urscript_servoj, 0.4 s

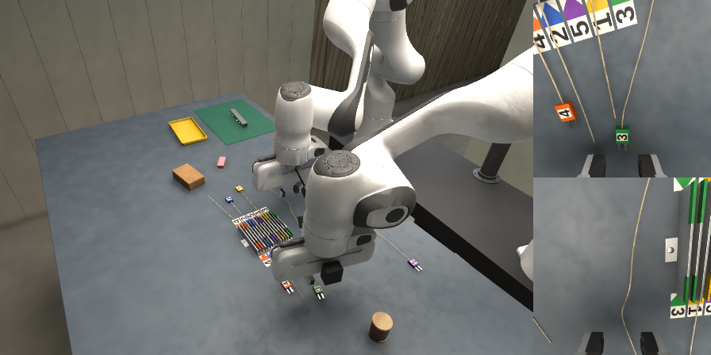R joints 19 24 9 112 -6 45 -56, 610 -75 48, 1 0 -100, 100 -4 1, 32. L joints 6 29 10 103 -6 48 -82, 693 191 48, 0 -1 -100, -98 19 0, 28. Camera 997 544 642, -37 -71 -60, -89 46 0
servoj([0.3271, 0.4160, 0.1598, 1.9495, -0.0965, 0.7791, -0.9841]) # right
rq_move(153) # right
servoj([0.1016, 0.5146, 0.1761, 1.7921, -0.1082, 0.8425, -1.4342]) # left
rq_move(166) # left

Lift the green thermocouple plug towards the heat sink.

servoj([0.3262, 0.4258, 0.1596, 1.9496, -0.0970, 0.7704, -0.9853]) # right
servoj([0.1030, 0.5235, 0.1742, 1.7934, -0.1115, 0.8326, -1.4299]) # left
